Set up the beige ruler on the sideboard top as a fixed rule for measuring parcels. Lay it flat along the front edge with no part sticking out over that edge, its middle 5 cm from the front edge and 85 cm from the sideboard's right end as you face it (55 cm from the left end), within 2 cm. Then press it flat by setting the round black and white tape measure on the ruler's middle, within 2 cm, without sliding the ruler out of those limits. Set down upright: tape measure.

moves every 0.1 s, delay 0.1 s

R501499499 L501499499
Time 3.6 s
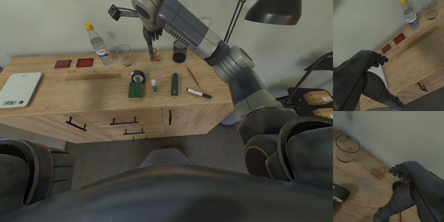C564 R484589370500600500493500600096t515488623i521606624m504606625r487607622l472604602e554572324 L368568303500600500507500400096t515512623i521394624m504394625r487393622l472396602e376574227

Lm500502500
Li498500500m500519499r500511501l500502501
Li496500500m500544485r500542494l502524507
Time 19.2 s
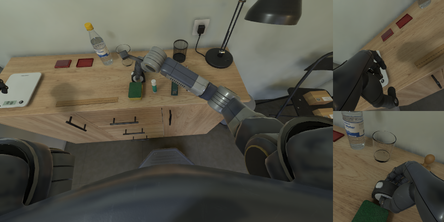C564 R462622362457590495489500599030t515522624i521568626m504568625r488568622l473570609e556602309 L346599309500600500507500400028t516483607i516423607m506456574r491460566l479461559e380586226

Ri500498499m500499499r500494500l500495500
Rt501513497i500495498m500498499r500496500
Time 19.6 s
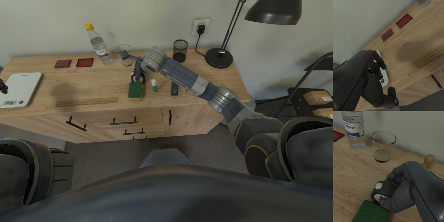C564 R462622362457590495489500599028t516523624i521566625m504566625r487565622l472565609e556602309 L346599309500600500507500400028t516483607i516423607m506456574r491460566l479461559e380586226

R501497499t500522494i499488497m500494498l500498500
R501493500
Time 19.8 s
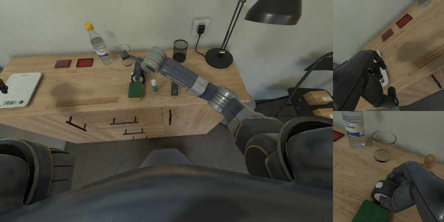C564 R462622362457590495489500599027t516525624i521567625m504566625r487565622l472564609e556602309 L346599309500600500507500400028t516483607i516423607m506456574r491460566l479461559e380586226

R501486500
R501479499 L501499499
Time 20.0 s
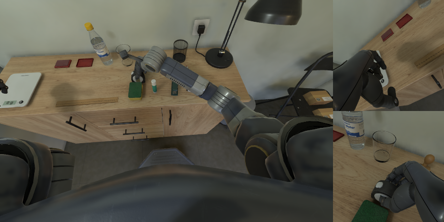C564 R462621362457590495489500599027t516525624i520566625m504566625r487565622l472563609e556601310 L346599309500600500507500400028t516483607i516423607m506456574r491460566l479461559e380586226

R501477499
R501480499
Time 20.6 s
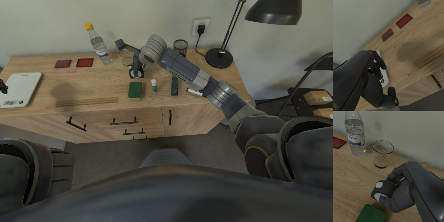C564 R462612362457590495489500599027t516525624i520566625m504566625r487565622l472562609e555598312 L346599309500600500507500400028t516483607i516423607m506456574r491460566l479461559e380586226

R494497496e496495503
R486495491e490493505
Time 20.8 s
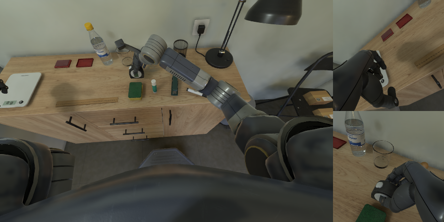C564 R461612361457590495489500599027t516525624i520566625m504566625r487565622l472562609e554598313 L346599309500600500507500400028t516483607i516423607m506456574r491460566l479461559e380586226

R476493485t499521494r501495498e481492505
R467492480500499500500e473491505
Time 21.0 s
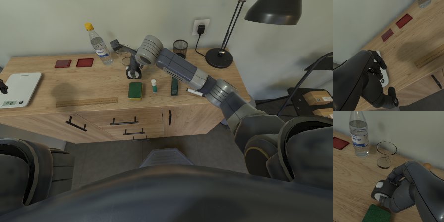C564 R455611358457590495489500599027t516525624i520566625m504566625r487565622l472562609e551596314 L346599309500600500507500400028t516483607i516423607m506456574r491460566l479461559e380586226

R460492477e467489504
R457493475e463488502
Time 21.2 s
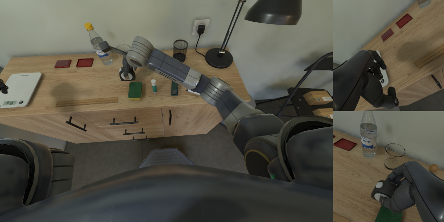C564 R447609354457590495488500599027t516524624i520566625m504566625r487564622l472562609e544594315 L346599309500600500507500400028t516483607i516423607m506456574r491460566l479461559e380586226

R455495474500499500500e461488499
R455497474e460487496
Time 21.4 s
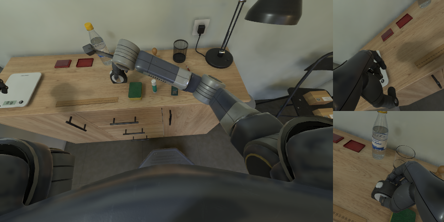C564 R436609348457590494488500599027t516524624i520566625m504566625r487564622l472562609e535591315 L346599309500600500507500400028t516483607i516423607m506456574r491460566l479461559e380586226

R456498474e459488492
R456499473501499501500e460489489
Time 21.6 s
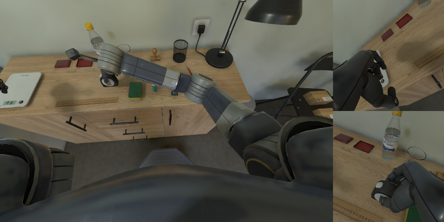C564 R426609343457590494487500599027t516524624i520566625m504566625r487564622l472562609e527589313 L347599309500600500507500400028t516483607i516423607m506456574r491460566l479461559e380586226

R455501473e460487487
R456502474500499500500
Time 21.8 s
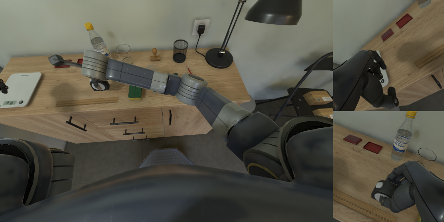C564 R416609337457590494486500599027t516524624i520566625m504566625r487564622l472562609e518586310 L347599309500600500507500400028t516483607i516423607m506456574r491460566l479461559e380586226

R459504476
R464507479t498521494r500496499
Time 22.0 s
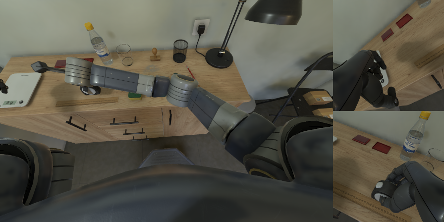C564 R407610332457590494486500599027t516524624i520566625m504566625r487564622l472562609e510583306 L347599309500600500507500400028t516483607i516423607m506456574r491460566l479461559e380586226

R475513484
R487517491
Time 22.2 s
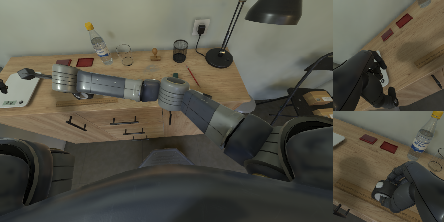C564 R400613329457590494486500599027t515524624i520566625m504566625r487565622l472562609e504582302 L347599309500600500507500400028t516483607i516423607m506456574r491460566l479461559e380586226

R496517496
R500514498
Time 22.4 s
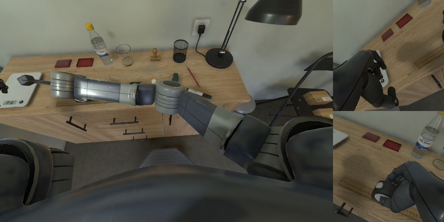C564 R399618328457590494486500599027t515524624i520566625m504566625r487565622l472562609e503583301 L347599309500600500507500400028t516483607i516423607m506456574r491460566l479461559e380586226

R501510499
R502507500
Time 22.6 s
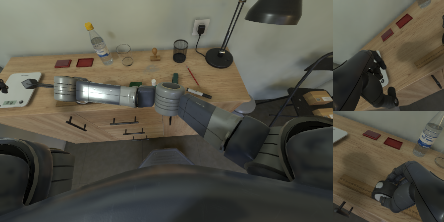C564 R398620328457590494486500599027t515524624i520566625m504566625r487565622l472562609e503584300 L347599309500600500507500400028t516483607i516423607m506456574r491460566l479461559e380586226

R502503499
hold
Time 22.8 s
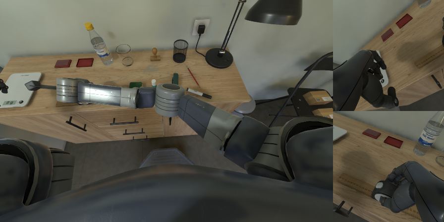C564 R399621328457590494486500599027t515524624i520566625m504566625r487565622l472562609e503585300 L347599309500600500507500400028t516483607i516423607m506456574r491460566l479461559e380586226

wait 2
R501500500t499511498i500494499m500498500r501497499
Rt499500500i500499500m500499500r500499500
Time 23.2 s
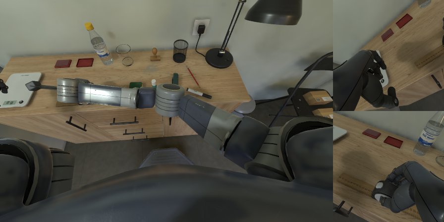C564 R399621328457590494486500599027t515524624i520566625m504566625r487565622l472562609e503585300 L347599309500600500507500400028t516483607i516423607m506456574r491460566l479461559e380586226

Rt500499500i500502500m500502500r500502500l500502500
Rt500498500i500503500m500503500r500503500l500503500
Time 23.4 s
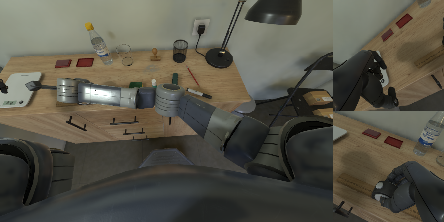C564 R398621328457590494486500599029t515522625i520566626m504566625r487565622l472562609e503585300 L347599309500600500507500400028t516483607i516423607m506456574r491460566l479461559e380586226

Rt500497500i500504500m500505500r500505500l500505500
Rt500493500i500509500m500509500r500512500l500511500
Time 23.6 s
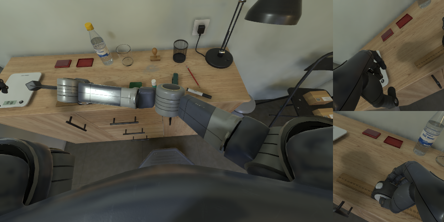C564 R398621328457590494486500599032t515521624i520568626m504568625r487567622l472565609e503585300 L347599309500600500507500400028t516483607i516423607m506456574r491460566l479461559e380586226

Rt500493500i500509500m500508500l500513500
Rt500496500m500506500l500512500
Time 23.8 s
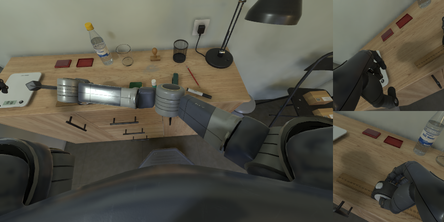C564 R399622328457590494486500599040t515518625i520573626m504573625r487574622l472571609e503585300 L347599309500600500507500400028t516483607i516423607m506456574r491460566l479461559e380586226

Rt500499500r500502499
Rt500501500
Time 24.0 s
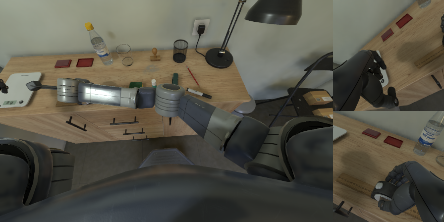C564 R399622328457590494486500599047t515515625i520577626m504577625r487578622l472578609e503585300 L347599309500600500507500400028t516483607i516423607m506456574r491460566l479461559e380586226

R501496498t500494500i501507500m500507500r500507499l500508500
R501490499t500491500i501509500m500510500r500510500l501507500
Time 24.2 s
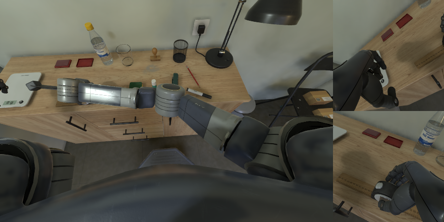C564 R399622328457590494486500599047t515515625i520578626m504577625r487578621l472580609e503585300 L347599309500600500507500400028t516483607i516423607m506456574r491460566l479461559e380586226

R501481499e499489504
R502471499i500504500l501502500
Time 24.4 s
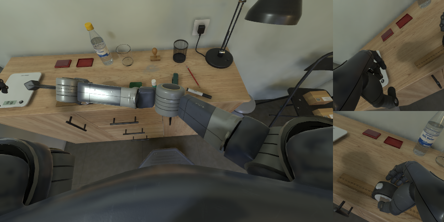C564 R398619328457590494486500599060t515509625i521585626m504584625r487585621l473587609e503583301 L347599309500600500507500400028t516483607i516423607m506456574r491460566l479461559e380586226

R506462497l500502500
R512456493l499502500
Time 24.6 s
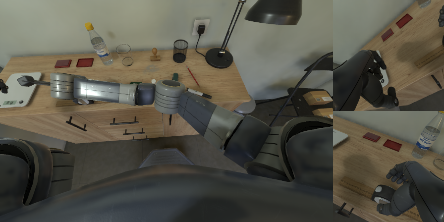C564 R399612328457590494486500599065t515507625i521587626m504587625r487588622l473588609e503580302 L347599309500600500507500400028t516483607i516423607m506456574r491460566l479461559e380586226

R522457488
R532464484
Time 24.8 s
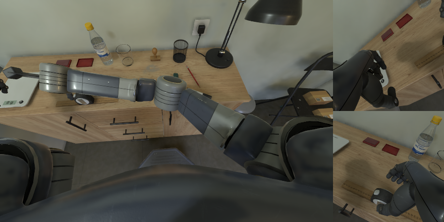C564 R402602326457590494486500599066t515506625i521587626m504587625r487588622l472589609e505578305 L347599309500600500507500400028t516483607i516423607m506456574r491460566l479461559e380586226

R536472482500499500500e518500515
R533477482
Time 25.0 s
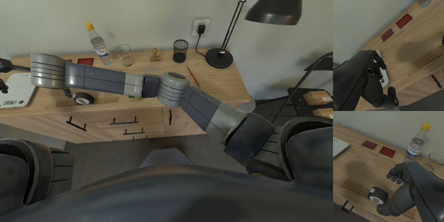C564 R409595322457590494486500599066t515506624i521587626m504587625r487588622l472589609e510579308 L347599309500600500507500400028t516483607i516423607m506456574r491460566l479461559e380586226

R527481485
R519487489
